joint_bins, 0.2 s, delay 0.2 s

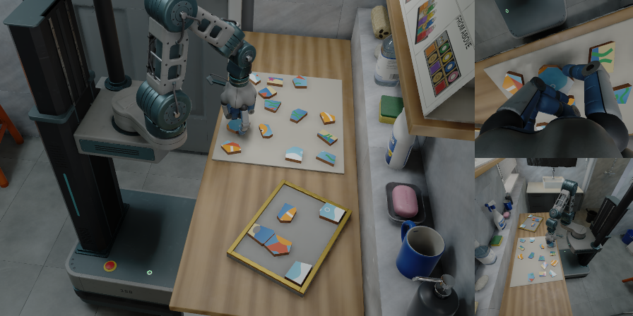R joints 40 -87 3 139 0 39 18, 360 82 42, 0 0 -100, 87 49 0, 0, tips 0 22 127, 35 0 159, 0 -18 94, -35 0 159. Torso joints 513. Base. Camera 537 -1071 1047, -11 70 -71, 99 17 2

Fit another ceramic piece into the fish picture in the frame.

139 141 124 124 128 136 122 0 128 128 128 128 128 128 128 128 128 128 128 128 128 128 128 128
